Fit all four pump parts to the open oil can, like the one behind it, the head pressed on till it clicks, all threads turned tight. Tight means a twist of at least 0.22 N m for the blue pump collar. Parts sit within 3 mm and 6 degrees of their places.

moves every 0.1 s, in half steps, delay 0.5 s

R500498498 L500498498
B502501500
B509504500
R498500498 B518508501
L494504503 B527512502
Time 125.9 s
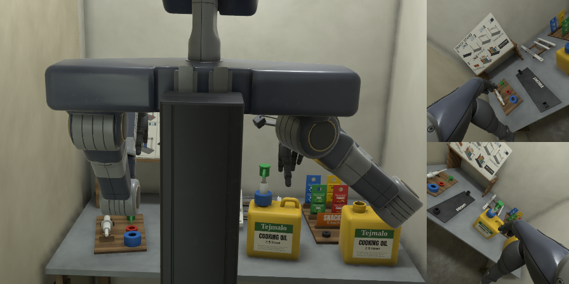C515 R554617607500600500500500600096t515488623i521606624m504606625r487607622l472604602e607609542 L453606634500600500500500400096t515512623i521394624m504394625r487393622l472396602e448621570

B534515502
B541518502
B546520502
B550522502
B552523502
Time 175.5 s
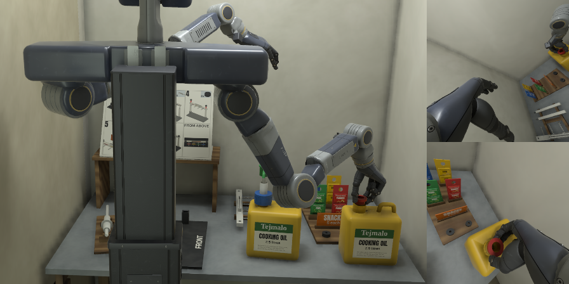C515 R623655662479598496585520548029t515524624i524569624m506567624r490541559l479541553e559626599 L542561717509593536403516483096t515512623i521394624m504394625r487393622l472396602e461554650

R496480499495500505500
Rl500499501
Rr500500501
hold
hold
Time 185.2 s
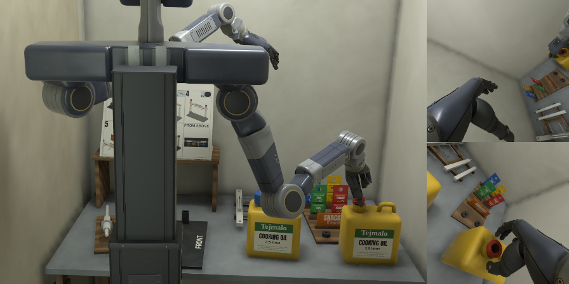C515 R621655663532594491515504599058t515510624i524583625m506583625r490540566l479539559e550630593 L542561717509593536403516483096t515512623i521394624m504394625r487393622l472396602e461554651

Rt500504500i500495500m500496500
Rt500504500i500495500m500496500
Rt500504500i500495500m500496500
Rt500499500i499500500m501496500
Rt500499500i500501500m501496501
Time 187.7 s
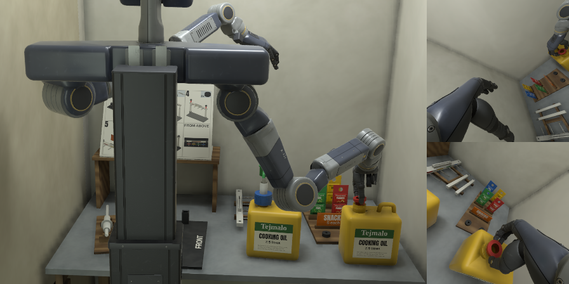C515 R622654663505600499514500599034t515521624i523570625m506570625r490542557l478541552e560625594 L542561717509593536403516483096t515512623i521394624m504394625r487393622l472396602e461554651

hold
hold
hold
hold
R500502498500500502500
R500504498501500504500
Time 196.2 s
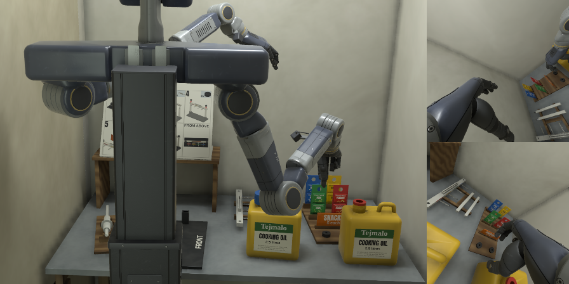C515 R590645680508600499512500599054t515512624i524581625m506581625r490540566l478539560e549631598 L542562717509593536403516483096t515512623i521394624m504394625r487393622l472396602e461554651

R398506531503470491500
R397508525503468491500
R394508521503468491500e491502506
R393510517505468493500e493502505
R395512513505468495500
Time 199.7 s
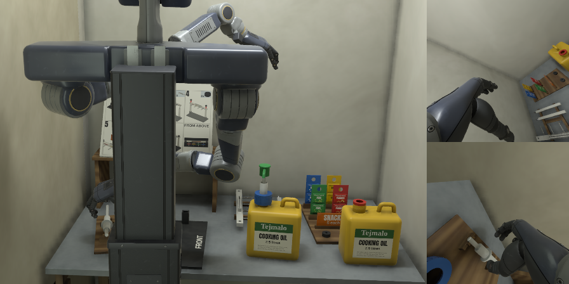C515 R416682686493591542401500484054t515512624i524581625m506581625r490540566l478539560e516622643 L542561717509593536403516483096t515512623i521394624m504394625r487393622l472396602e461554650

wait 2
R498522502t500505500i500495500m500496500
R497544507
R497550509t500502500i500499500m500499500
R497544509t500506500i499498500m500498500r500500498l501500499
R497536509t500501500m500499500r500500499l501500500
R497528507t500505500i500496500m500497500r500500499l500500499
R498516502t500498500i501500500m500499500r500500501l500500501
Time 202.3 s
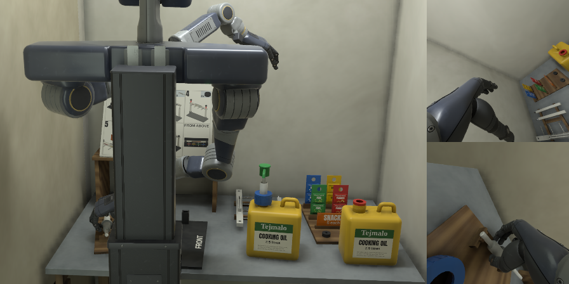C515 R415696689493591542401500484027t515526624i523567625m506568625r490540566l479539560e509621643 L542561717509593536403516483096t515512623i521394624m504394625r487393622l472396602e461554650

Rt501515496i499493498m500496497r500500497l501500497
Rt502519495i499491498m500493497
Rt502517495i499490497m500493497r500500497l501500497
Rr500500497l501500497
Rr500500497
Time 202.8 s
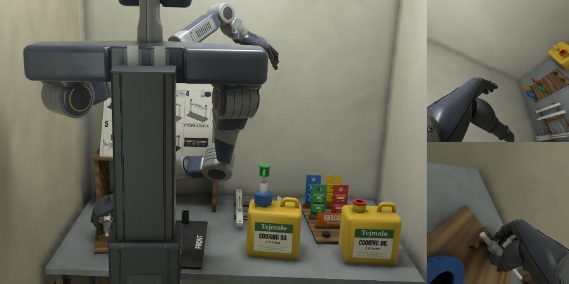C515 R415696689493591542401500484023t515527624i524564625m506565625r490540566l479539560e509621643 L542561717509593536403516483096t515512623i521394624m504394625r487393622l472396602e461554650

Rr500500497l500500498
Rr500500497l500500498
R500484498
R500458498r500501498l500501498e516490514
R512438498498504498500e532494511
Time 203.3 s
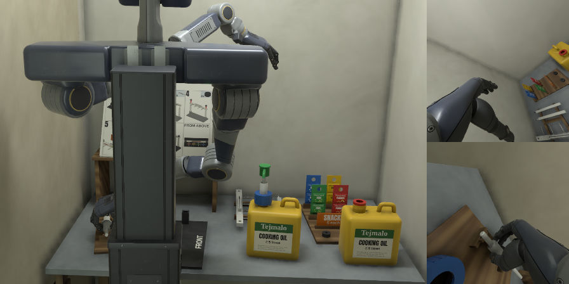C515 R415696689493591542401500484019t515529624i524563625m506564625r490540562l479539555e509621643 L542561717509593536403516483096t515512623i521394624m504394625r487393622l472396602e461554650

R538430500493514497500
R565434504489526498500t502516496m500493497r500501499l500501499
R582442509486534500500
R592452507484538501500
R597456509482538501500r499501499l500501499
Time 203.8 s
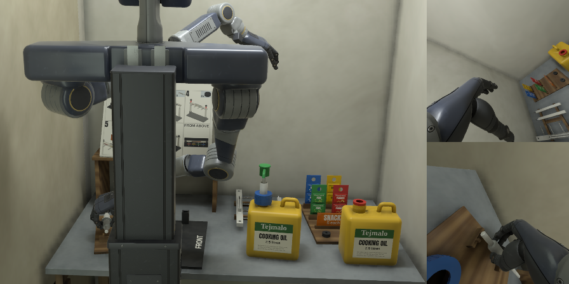C515 R415690689493591542401500484019t515529624i524563625m506564625r490540558l479540553e513620645 L542561717509593536403516483096t515512623i521394624m504394625r487393622l472396602e461554650

R597460509482538501500
R597460509482540503500e540514457
R597460509483540505500
R599462508483538505500
R599462508485538505500
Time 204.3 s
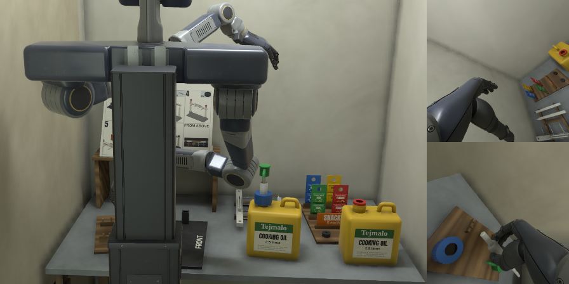C515 R437674691503595531401499512019t515529624i524563625m507564625r490541557l478541551e529627635 L542561717509593536403516483096t515512623i521394624m504394625r487393622l472396602e461554650

R599462508485540507500
R599462508485540508500
R599464508485538510500
R601464508487538510500e515502477
R600462506488540512500e517500481
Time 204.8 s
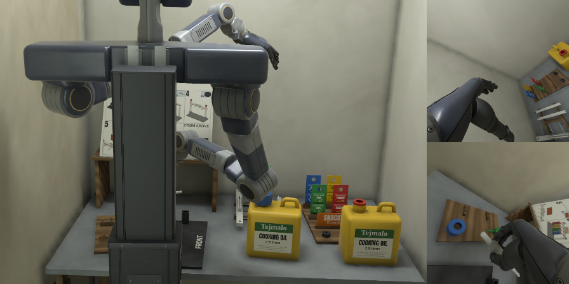C515 R464663693506599513412499547019t515529624i524563625m507564625r490542556l478542551e538631621 L542562717509593536403516483096t515512623i521394624m504394625r487393622l472396602e461554650

R600462504488540514500
R600462502490538514500t503516495i498490497r500501499
R600460502490538514500
R599460500492540515500
R601460498495540517500
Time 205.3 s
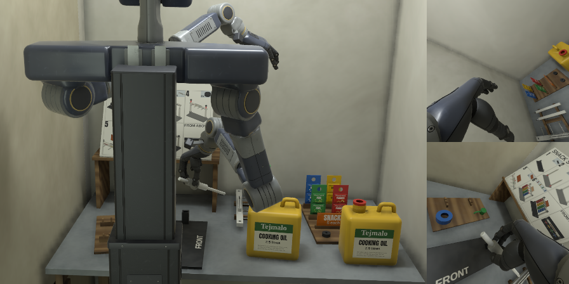C515 R492653695498600499436499577019t515529624i524563625m507564625r490542556l478542551e541633612 L542562717509593536403516483096t515512623i521394624m504394625r487393622l472396602e461554650

R600460494495540519500e523492494
R600460492495540519500e525490494
R600460490497540519500e521492494
R599460486499540518500e521492494
R596460482501540520500e521492493
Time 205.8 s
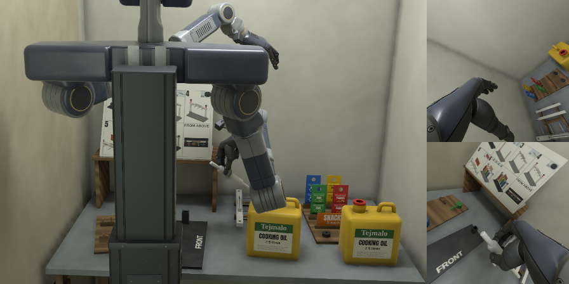C515 R520643696481598495470500595019t516529624i524563625m507564624r490543556l478542551e543632608 L542561717509593536403516483096t515512623i521394624m504394625r487393622l472396602e461554650

R596458478504542522500
R597458476504542522500
R595458472506540521500
R592458467509540521500
R591458461511542520500
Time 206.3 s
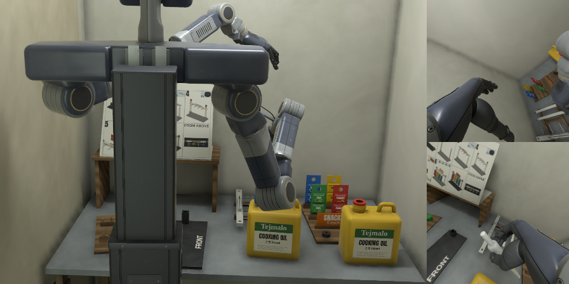C515 R548632694462592503508500600019t516529624i524563625m507564624r490543555l478542551e549630606 L542562717509593536403516483096t515512623i521394624m504394625r487393622l472396602e461554651

R588458457511542520500
R586458454513540520500e514494484
R583458448517540519500
R582458444519540517500
R580460444519540517500
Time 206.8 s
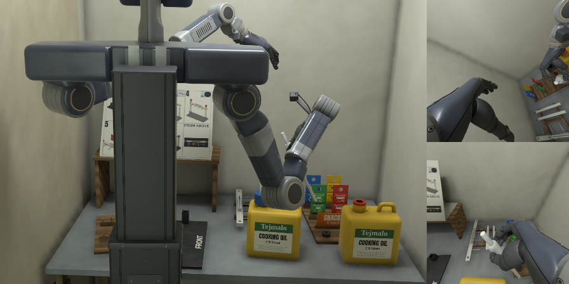C515 R574620687449581527547500588019t516529624i524563625m507564624r490543555l478542551e553629603 L542562717509593536403516483096t515512623i521394624m504394625r487393622l472396602e461554651

R578462447521540517500
R578466447523540515500
R573472450522536511500
R562482455519532507500
R545494466515526506500
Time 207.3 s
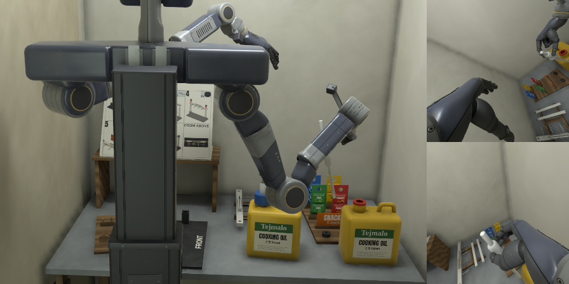C515 R599608675452565559577500564019t516529624i524563625m507564624r490543555l478542551e554628599 L542561717509593536403516483096t515512623i521394624m504394625r487393622l472396602e461554651

R529504477511518504500
R514508486
R503504493502504500500
hold
hold
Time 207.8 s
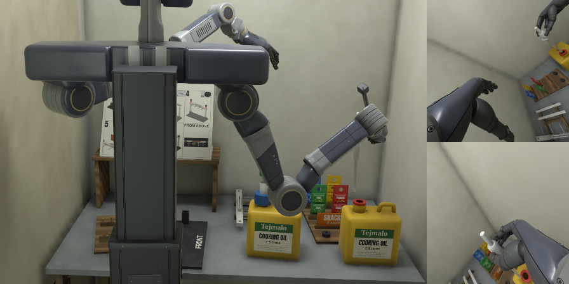C515 R620600663470546584594500534019t516529624i524563625m507564624r490543555l478542551e553629598 L542562717509593536403516483096t515512623i521394624m504394625r487393622l472396602e461554651

hold
hold
hold
hold
hold
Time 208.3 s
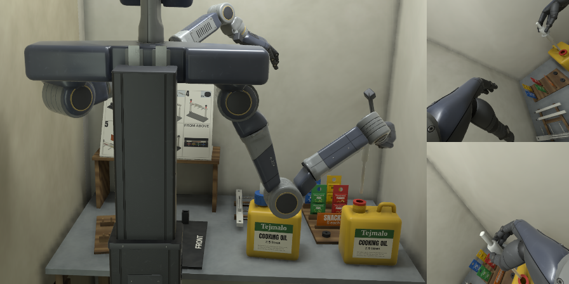C515 R623602661475542587596500528019t516529624i524563625m507564624r490543555l478542551e551630598 L542561717509593536403516483096t515512623i521394624m504394625r487393622l472396602e461554651

hold
hold
hold
R498496498
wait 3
R496514499498498500500
R494534499496498501500e487508492
R496554499496500501500
R498566498
R498576498
R498580498
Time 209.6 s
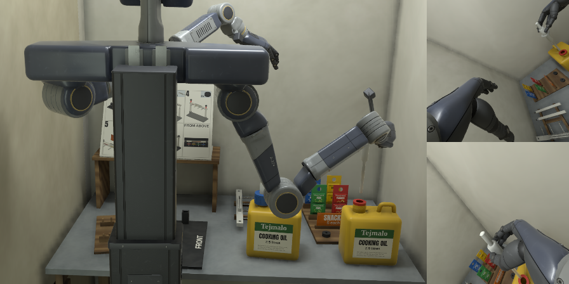C515 R623602661474542587596500528019t516529624i524563625m507564624r490543555l478542551e551630598 L542562717509593536403516483096t515512623i521394624m504394625r487393622l472396602e461554651

R498576498
R498566498
R497552496
R497540496
R498536498
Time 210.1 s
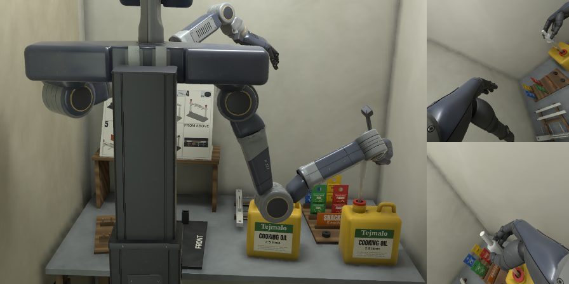C515 R623620662474544586596502529019t516529624i524563625m507564624r490543555l478542551e542634597 L542561717509593536403516483096t515512623i521394624m504394625r487393622l472396602e461554651

R498536498
R497540496
R497544496
R498542498
R498534498
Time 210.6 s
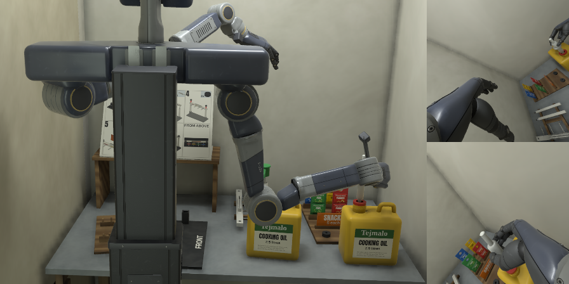C515 R623636662474544586596501529019t516529624i524563625m507564624r490543555l478542551e537636597 L542561717509593536403516483096t515512623i521394624m504394625r487393622l472396602e461554651

R500524498
R499516496
R497506496
R498500498
hold
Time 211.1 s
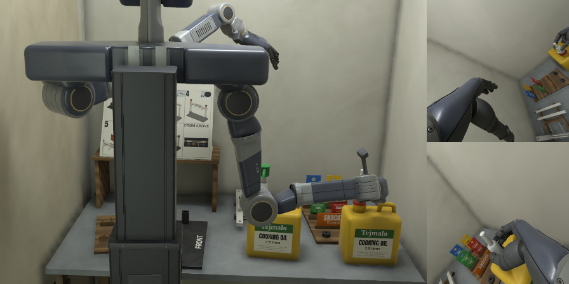C515 R623648662474544586596501529019t516529624i524563625m507564624r490543555l478542551e535636597 L542562717509593536403516483096t515512623i521394624m504394625r487393622l472396602e461554651

hold
Rt501508498i499495499m500497499
Rt499500500i500499500m500499500
Rt500499500i500502500m500502500
Rt500498500i500503500m500503500
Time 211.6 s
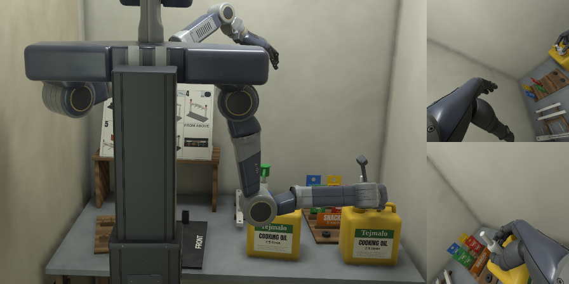C515 R623651661474544586596501529019t516529624i524563625m507564624r490543555l478542551e535636597 L542561717509593536403516483096t515512623i521394624m504394625r487393622l472396602e461554651

Rt500497500i500504500m500504500
Rt500492500i500508500m500508500r500499502l500499501
Rt500488500i500513500m500512501r500498506l501498505
Rr500499504l500499504
Rr500499503l501498504
Rr500499505l501499504
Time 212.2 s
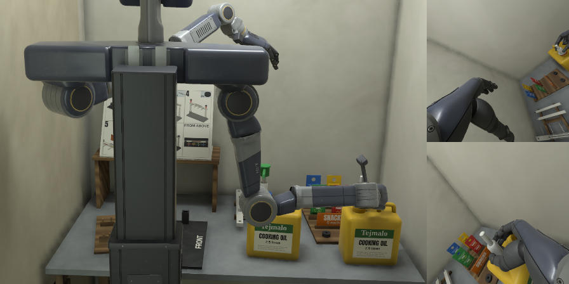C515 R623651662474544586596501529025t516526624i524567626m507567625r490543555l478542551e535636597 L542562717509593536403516483096t515512623i521394624m504394625r487393622l472396602e461554651

Rl501499504
Rr500500504
hold
Rt499500500l500500501
hold
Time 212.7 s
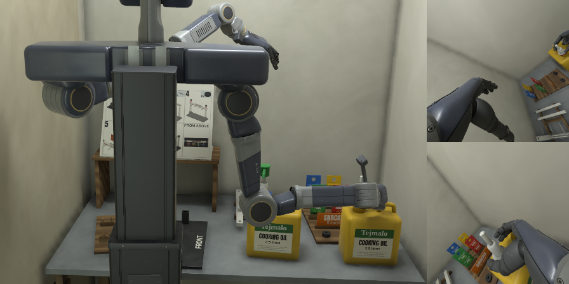C515 R623651661474544586596501529049t516515624i524579626m507579625r490540562l479539556e535636597 L542561717509593536403516483096t515512623i521394624m504394625r487393622l472396602e461554651

hold
R503478479t500492500i499508500m499509500
R507456458t500491500i499509500m499510500
R500436449500496498500m500508500
R480426455498490498500
R450430480496480499500
R422438507493474497500
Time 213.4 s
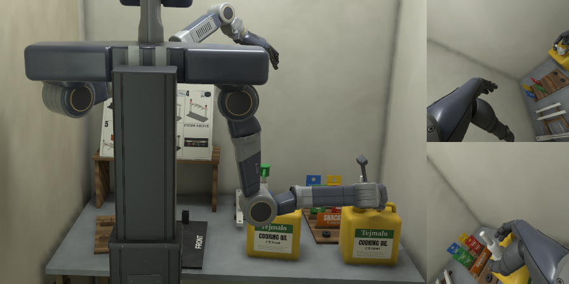C515 R623649660474544586596502529053t515513625i524581626m507581626r490540566l479539560e535636597 L542562717509593536403516483096t515512623i521394624m504394625r487393622l472396602e461554651

R408444521493470497500
R405448526493470497500
R405448526495470497500
R403448528495468497500
R403450528495468495500
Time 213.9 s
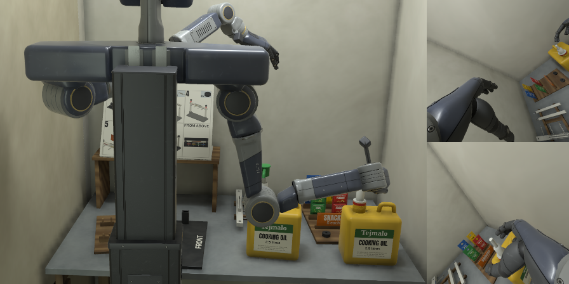C515 R614632653464548580591501540068t515505624i523588626m507589626r490540566l479539560e536636596 L542561716509593536403516483096t515512623i521394624m504394625r487393622l472396602e461554651

R403452528495470495500
R404452530495470495500
R404452530495470495500e516496499
R404452530495470495500
R406452530497470494500
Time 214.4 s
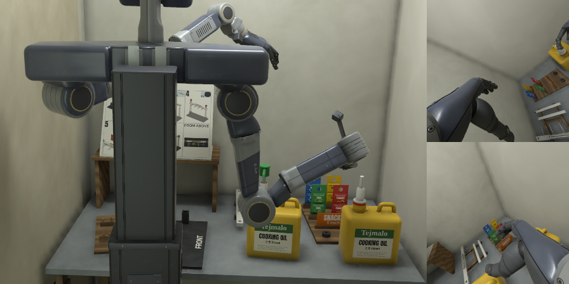C515 R587618660446554564577500564068t515505624i523588626m507589626r490540566l479539560e534636597 L542562717509593536403516483096t515512623i521394624m504394625r487393622l472396602e461554651

R402454530497470494500
R402456530497470492500
R399460529497470492500
R397464529497470492500
R395470529499468492500e536480535
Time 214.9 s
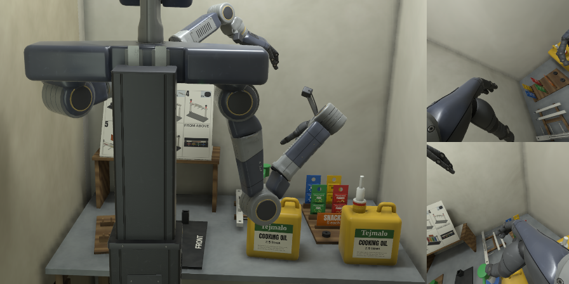C515 R560606668434560544556500583068t515505624i523588626m507589626r490540566l479539560e538635598 L542561717509593536403516483096t515512623i521394624m504394625r487393622l472396602e461554651

R395476527499466492500e535478539
R393482526499466492500
R391490526500468490500
R390502524500468490500
R390512520500466490500
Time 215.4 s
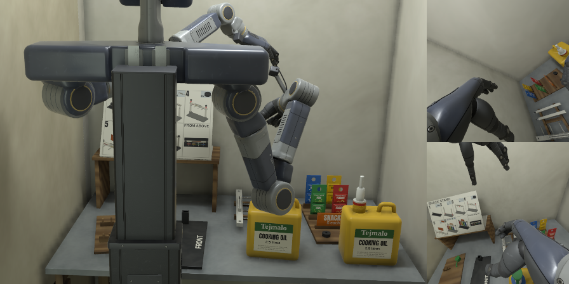C515 R532596676429567521529500596068t515505624i523588626m507589626r490540566l479539560e548631607 L542561717509593536403516483096t515512623i521394624m504394625r487393622l472396602e461554651

R393524517502466489500
R397536515502466489500e485494531
R402550510502468489500
R410562505504470489500
R417574501504472489500
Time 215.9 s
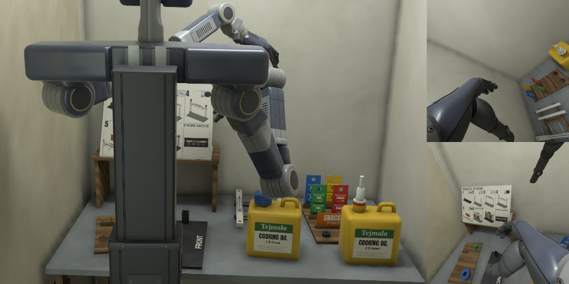C515 R502595682433574497496501600068t515505624i523588626m507589626r490540566l479539560e551626621 L542562717509593536403516483096t515512623i521394624m504394625r487393622l472396602e461554651

R427582498505476491500
R436588494505478491500
R442594491505478491500
R446596491505480493500
R450598490505482493500
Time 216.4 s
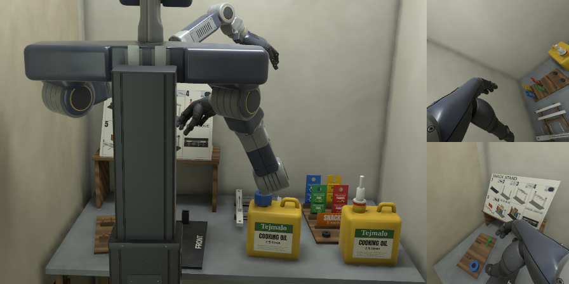C515 R477611684445581479466501594068t515505624i523588626m507589626r490540566l479539560e544626626 L542562717509593536403516483096t515512623i521394624m504394625r487393622l472396602e461554650

R450598490507482493500
R449596488507482493500
R451596488505482493500
R452598490505482493500
R452598490507482495500
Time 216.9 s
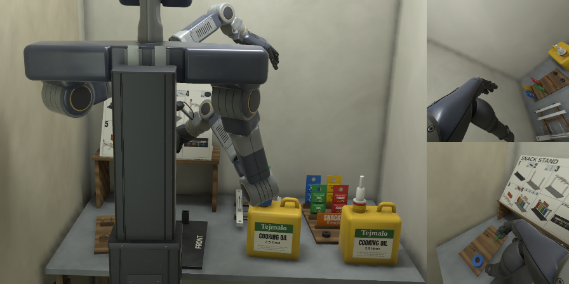C515 R461637682456586472447501585068t515505624i523588626m507589626r490540566l479539560e536632619 L542562717509593536403516483096t515512623i521394624m504394625r487393622l472396602e461554650

R456594489507484495500
R464584492505488495500
R471570495504490497500
R481552495
R489534498502498500500e500496510
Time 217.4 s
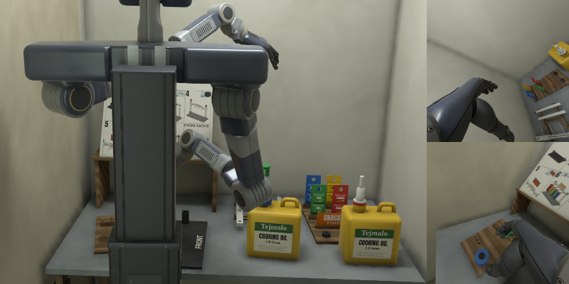C515 R448665680467590470432500574068t515505624i523588626m507589626r490540566l479539560e531634617 L542562717509593536403516483096t515512623i521394624m504394625r487393622l472396602e461554650

R496518499e504496510
hold
hold
hold
hold
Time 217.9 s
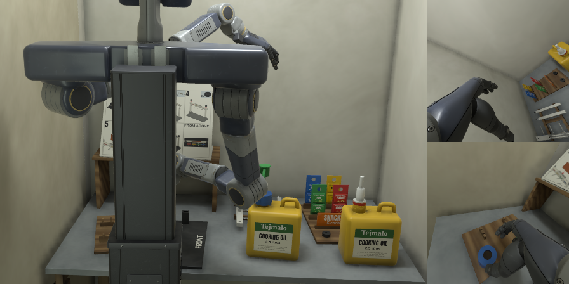C515 R442683678472591470426500568068t515505624i523588626m507589626r490540566l479539560e529633621 L542561717509593536403516483096t515512623i521394624m504394625r487393622l472396602e461554650

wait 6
R499500496
hold
hold
hold
R495522495
R490544491
R490548489502498500500
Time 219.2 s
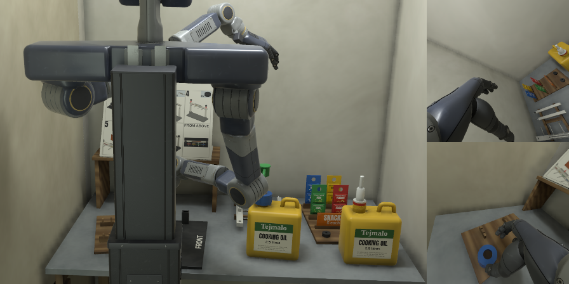C515 R442684678472591470427500568068t515505624i523588626m507589626r490540566l479539560e529633621 L542562717509593536403516483096t515512623i521394624m504394625r487393622l472396602e461554650

R492544489
R492538491
R493530493
R495516495
hold
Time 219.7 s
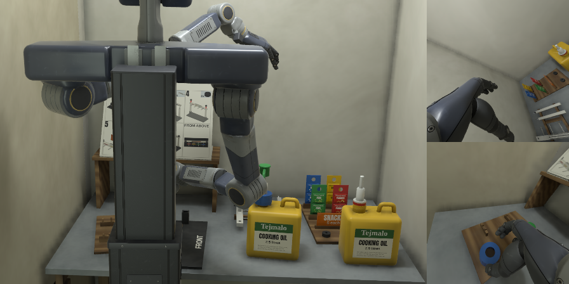C515 R440691677472591470426500567068t515505624i523588626m507589626r490540566l479539560e528633621 L542562717509593536403516483096t515512623i521394624m504394625r487393622l472396602e461554650

hold
hold
Rt500505500i500496500m500495500
hold
Rt500505500m500495500
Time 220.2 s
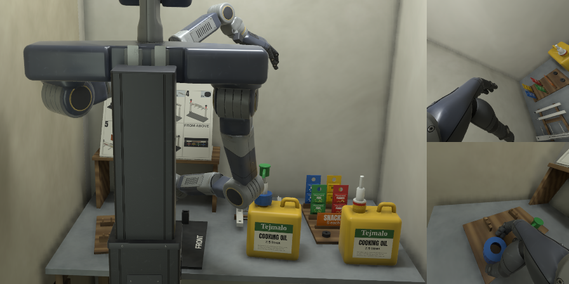C515 R439698676472591470426500567068t515505624i523588626m507589626r490540566l479539560e527633621 L542562717509593536403516483096t515512623i521394624m504394625r487393622l472396602e461554650

Rt500504500i500496500m500495500
Rt500504500i500496500m500495500
Rt500504500i500496500m500494500
Rt500504500i500496500m500494500
Rt500499500i500495500m500500499
Ri500495500
Ri500498500
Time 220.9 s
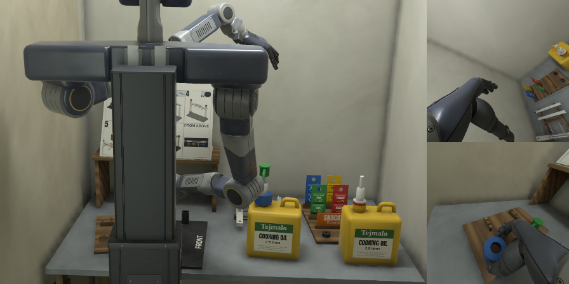C515 R439698676472591470426500567056t515511624i523583626m507581626r490540566l479539560e527633621 L542562717509593536403516483096t515512623i521394624m504394625r487393622l472396602e461554650

Rt500506500m500496500
Rt501511499i500497499m500494499r500500497l501500498
hold
Rt501510499i500495499m500495499r500500497l501501497
Rr500500497l501500497
Rl501500497
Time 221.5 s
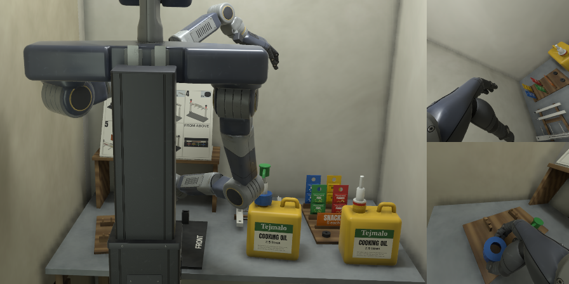C515 R439698676472591470426500567051t515512625i523578626m507578625r490540566l479539559e527633621 L542562717509593536403516483096t515512623i521394624m504394625r487393622l472396602e461554650

Rt500509499r500500497l500500498
R500484498r500500497l500500498
R500460498
R511438502500502500500r500501498l500501498
R532424507500506498500
R555422513500508498500
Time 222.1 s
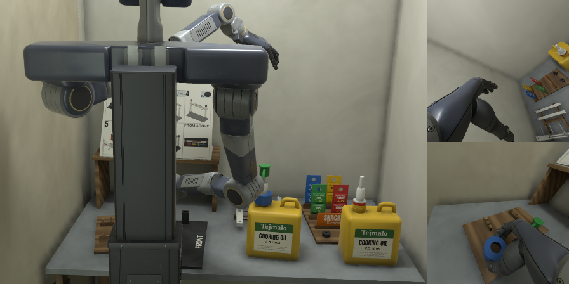C515 R439698676472591470426500567050t515513624i524577625m507578625r490540561l480539555e527633621 L542562717509593536403516483096t515512623i521394624m504394625r487393622l472396602e461554650

R574432518498510500500r500501498l500501499e520504470
R583440523498512500500e518504473
R585442525500514500500e512504476
R587444524500514500500t501509499r499502499l500501499
R587446524500512498500
